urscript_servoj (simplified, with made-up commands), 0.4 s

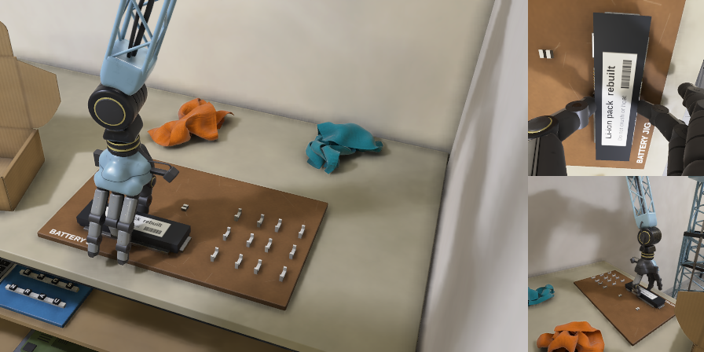R joints 29 88 18 102 -121 21 -81, 540 -87 46, 1 1 -100, -99 11 -1, 54, tips 0 -39 175, 30 95 176, 0 38 177, -30 99 175. Torso joints 924. Camera -275 -498 839, 78 14 -61, 21 -98 4
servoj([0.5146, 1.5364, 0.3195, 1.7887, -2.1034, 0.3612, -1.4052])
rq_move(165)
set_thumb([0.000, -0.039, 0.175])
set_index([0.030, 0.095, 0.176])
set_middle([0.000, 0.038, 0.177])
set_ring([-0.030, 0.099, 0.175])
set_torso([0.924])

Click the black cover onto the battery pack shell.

servoj([0.5139, 1.5402, 0.3189, 1.7845, -2.1040, 0.3606, -1.4052])
rq_move(191)
set_thumb([0.000, -0.012, 0.167])
set_index([0.030, 0.094, 0.176])
set_middle([0.000, -0.005, 0.161])
